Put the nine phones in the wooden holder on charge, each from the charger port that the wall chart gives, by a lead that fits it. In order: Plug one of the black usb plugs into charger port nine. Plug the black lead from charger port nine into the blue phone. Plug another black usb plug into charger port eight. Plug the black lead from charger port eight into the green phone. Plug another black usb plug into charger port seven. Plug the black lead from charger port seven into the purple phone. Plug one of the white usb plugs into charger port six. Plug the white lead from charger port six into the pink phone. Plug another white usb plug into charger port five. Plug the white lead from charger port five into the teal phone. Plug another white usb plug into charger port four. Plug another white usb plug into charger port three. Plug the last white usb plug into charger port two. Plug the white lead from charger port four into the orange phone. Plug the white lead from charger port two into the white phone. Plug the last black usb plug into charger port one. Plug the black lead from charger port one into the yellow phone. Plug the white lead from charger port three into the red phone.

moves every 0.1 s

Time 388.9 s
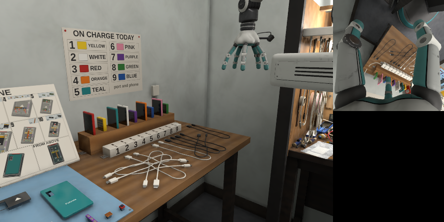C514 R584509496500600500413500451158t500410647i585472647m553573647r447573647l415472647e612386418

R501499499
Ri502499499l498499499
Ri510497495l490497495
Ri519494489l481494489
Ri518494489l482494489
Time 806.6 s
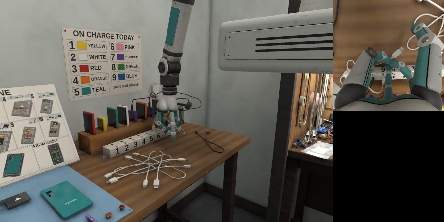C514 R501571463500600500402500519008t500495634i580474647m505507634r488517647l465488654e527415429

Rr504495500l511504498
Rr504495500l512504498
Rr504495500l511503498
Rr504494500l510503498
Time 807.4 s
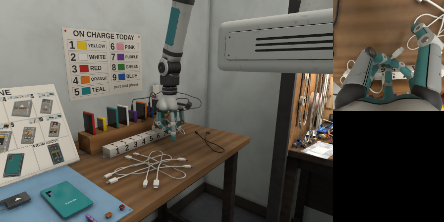C514 R501571463500600500402500519000t500496633i580474647m505507634r494509647l488496649e527415429

hold
hold
hold
hold
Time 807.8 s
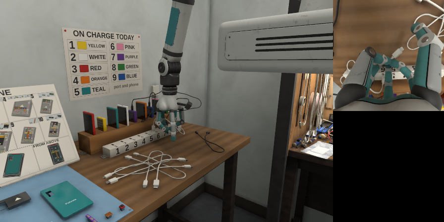C514 R501571463500600500402500519000t500496632i580474647m505507634r494509647l489496648e527415429

Rt500504502i491503502m506509506
Rt500502505i485505503m507510507
Rt500500505i485505503m508510507
Rt500495507i490503503m501501503
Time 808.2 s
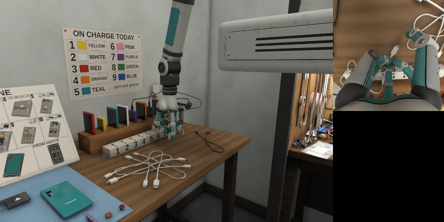C514 R501571463500600500402500519006t500499636i567479650m512516641r494510647l490496648e527415429

Rt500492508i491503503m496495500
Rt500490509i491503502m496495500
Rt500495505i490503502m496495500
Rt500498502i489503501m496495500
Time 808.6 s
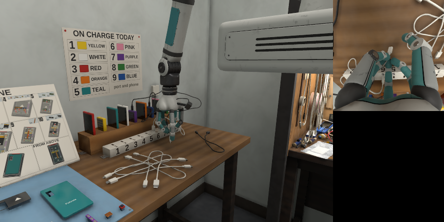C514 R501571463500600500402500519006t500492643i557482652m508511641r494509647l488496649e527415429

Rt500499501i489503501m496495500
Rt500498502i489503501m497495500
Rt500495504i490504501m498497501
Ri490504500m499499502
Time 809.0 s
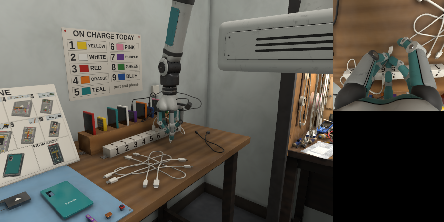C514 R501571463500600500402500519004t500491645i545485654m506506642r493509647l488496649e527415429

Ri489504499m500501502
Ri488504499m501503503
Ri489503499m501503503
Ri503499499m501503503
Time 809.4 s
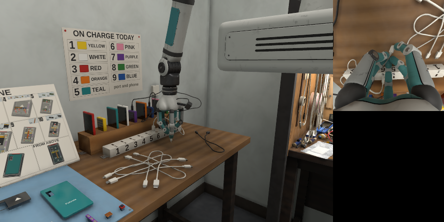C514 R501571463500600500402500519006t500489646i532490653m507508646r493509647l488496649e527415429

Ri489503498
Ri490503498
Ri491503499
Ri491503498
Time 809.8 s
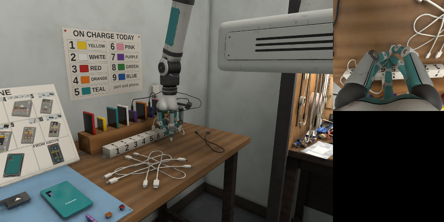C514 R501571463500600500402500519007t500489646i524492651m508510647r493509647l488496649e527415429

Ri491503498
Ri491503498
Ri491503497
Ri492503497
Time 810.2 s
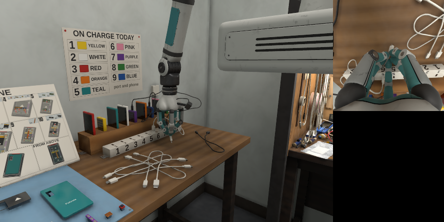C514 R501571463500600500402500519007t500489646i515495648m508510647r493509647l488496649e527415429

Ri494502498
hold
hold
hold
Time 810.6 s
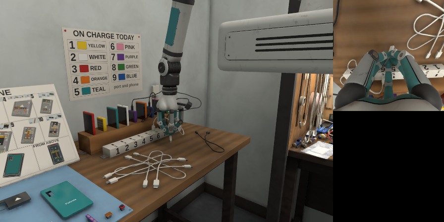C514 R501571463500600500402500519007t500489646i512496648m508510647r493509647l488496649e527415429

hold
Rt500516490i487504492m491489492r508489492l511504494
Rt500520488l512504493
Ri487504492m492489492r508489492l512504493
Ri487504492m492489492r508488492
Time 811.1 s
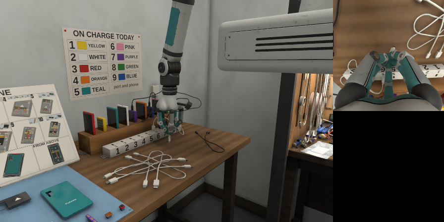C514 R501571463500600500402500519002t500493645i510498646m505508646r494509647l490498648e527415429

Rt500515490r508488492
Rl512502493
hold
hold
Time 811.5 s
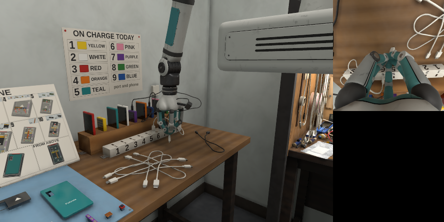C514 R501571463500600500402500519002t500494645i510498646m505508646r494509647l490498648e527415429

hold
Ri506497501
Rl514503492
Ri506497500
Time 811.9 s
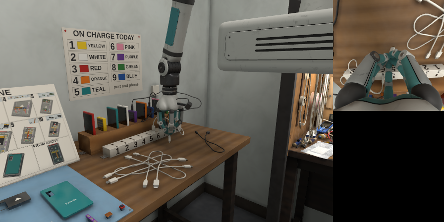C514 R501571463500600500402500519002t500494645i514496647m505508646r494509647l490498648e527415429

Ri506497500
Ri506498500
Ri506498500m491490492
Ri506498500
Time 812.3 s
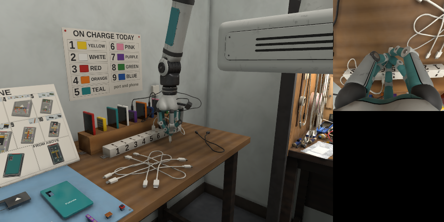C514 R501571463500600500402500519000t500494645i520494647m505505645r495509647l491498647e527415429

Ri506498499
Ri506498499m492491492
Ri506498499
Ri508497500
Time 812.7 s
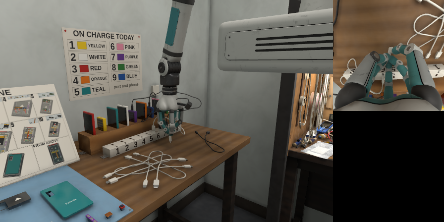C514 R501571463500600500402500519000t500494645i526491646m505505645r495509647l490499647e527415429

Ri509497501
Ri510497501
R502496500500501500500i510497501
R504480503500505499500i510497500
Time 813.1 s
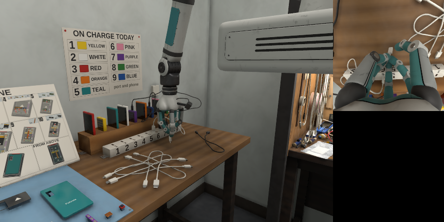C514 R501570463500600500402500519000t500494645i537488647m505505645r495509647l490499647e527415429

R506463506500511498500i510497500
R506453507501520498500i509497500
R507452507501527497500
R506452509502530497500
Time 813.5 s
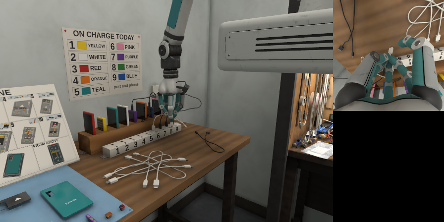C514 R503553466503600500411502545000t500494645i547485647m505505644r495509647l490499647e533403423

R506454512503530497500
R505456515503530497500
R503458519504530497500
R501461523506530498500
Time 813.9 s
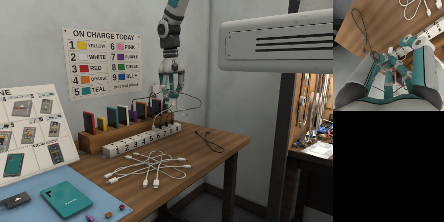C514 R505536471507600503435503576000t500494645i548484647m505505644r495509647l490499647e539394416

R500463526506529498500
R498466529506529499500
R496471532507529499500
R491480535508530498500
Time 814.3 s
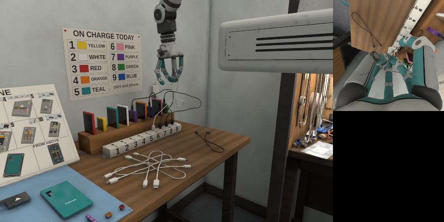C514 R504519485512599508478495597000t500494645i548484647m505505644r495509646l490499647e541392415

R487489539508530498500
R484496540508529499500
R483499541509528499500
R482501542509524500500
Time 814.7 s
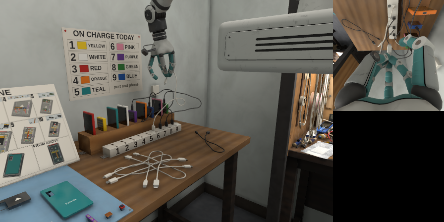C514 R498517502519597513521483596000t500494645i548484647m505504644r495509646l491499647e535402423

R481504544508519501500
R480515544506511501500
R480527541
R486536527500500500500
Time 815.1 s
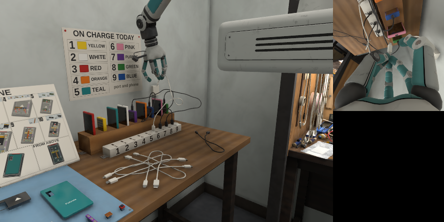C514 R489523521522596516539476589000t500494645i548484647m505504644r495509646l491499647e528421433

R494537511498499499500
R499524502
hold
R501499499
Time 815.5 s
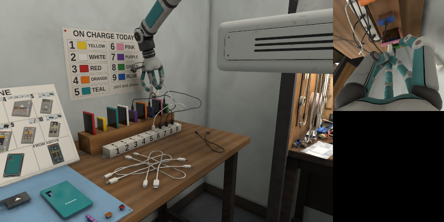C514 R487534524523596514538478590000t500494645i548484647m505504644r495509646l491499647e526433437

hold
hold
hold
hold
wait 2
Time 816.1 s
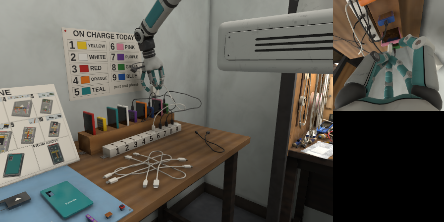C514 R487534524522596515538478590000t500494645i548484647m505504644r495509646l491499647e526432437

R501499501501492499500
R501499502501485499500
R501499501501482499500
R502499501502481498500
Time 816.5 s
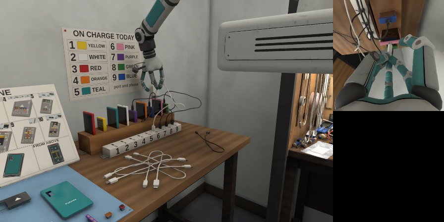C514 R487534525521596519521476595000t500494645i548484647m505504644r495509646l491499647e526430436

R501499502502481498500
R500499502501482499500
R501499502501482499500
R501499502502482498500
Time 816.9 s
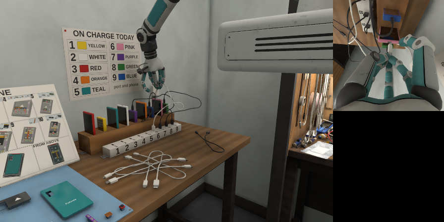C514 R487534526517595527494474596000t500494645i548484647m505504644r495509646l491499647e527425435

R501500501502482498500
R501499501502482499500
R501499501501482499500
R501499501501482498500
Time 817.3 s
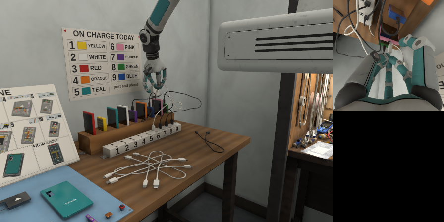C514 R487534527511594533468472590000t500494645i548484647m505504644r495509646l491499647e529422434

R501499501502482498500
R501499501502482499500
R501499501501482499500
R501499501501482498500
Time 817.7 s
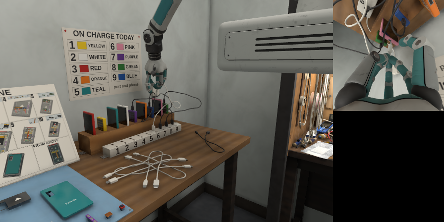C514 R487534528504593537444471578000t500494645i548484647m505504644r495509646l491499647e531419434

R501500500501482498500
R500499500502483499500
R501499500501489500500
Rm492491492
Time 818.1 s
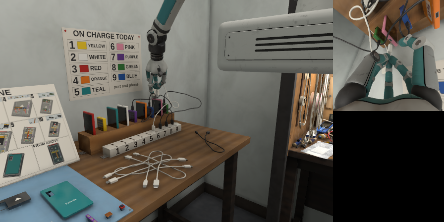C514 R487534529497592539427471563000t500494645i548484647m505505644r495509646l491499647e532417433

hold
hold
hold
hold
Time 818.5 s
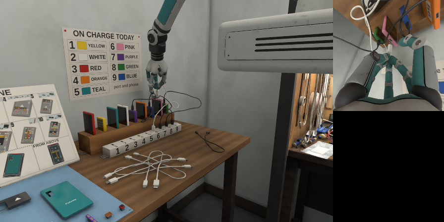C514 R487534529497592539427471562000t500494645i548484647m505504644r495509646l491499647e533417434

hold
R500502495503507497500
R499504492505512495500
R499503493504509496500
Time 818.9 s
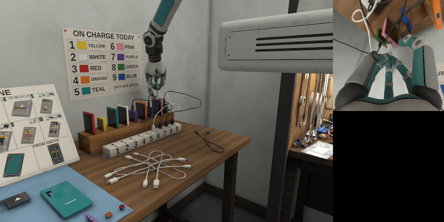C514 R486535527505591542433472568000t500494645i547484647m505504644r495509646l491499647e530418432

hold
R501500500501501500500
hold
hold
hold
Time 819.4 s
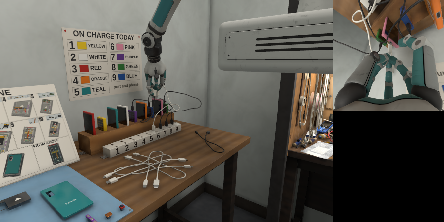C514 R487535527506590543434471569000t500494645i547484647m505504644r495509646l491499647e529418432

R501499499
hold
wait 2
R500500501
R500501501
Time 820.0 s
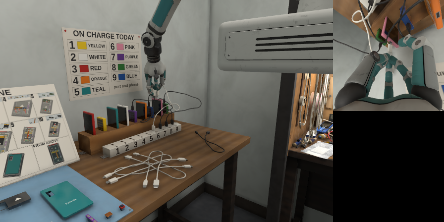C514 R486535527506590543434471569000t500494645i547484647m505504644r495509647l491499647e529418432

R500502502
R501503503
R501504503
R500503503
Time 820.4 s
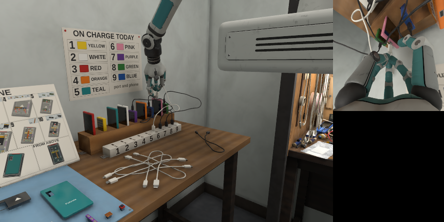C514 R486537528506590543434472569000t500494645i546484646m505504644r495509646l491499647e529419433

R500503503
R500503502
R501504498
R501504494
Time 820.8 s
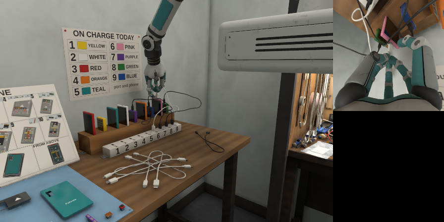C514 R486538529506590543434471569000t500494645i545484646m505504644r495509646l491499647e529421433

R501504492
R501505491
R501508493
R501510495m491490491
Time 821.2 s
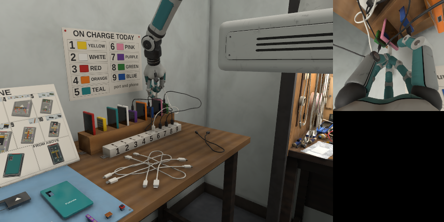C514 R486538527505590544434470569000t500494644i545483646m505505644r495510646l491499647e528420433

R502513497
R503515497m491490491
hold
R504512496r506487492
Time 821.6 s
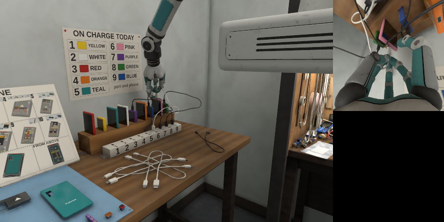C514 R486539527505590544434470568000t500497643i544483646m503506643r494511648l490500647e528420433

R504506496r507487492
R504501496
R504500497
R503500498
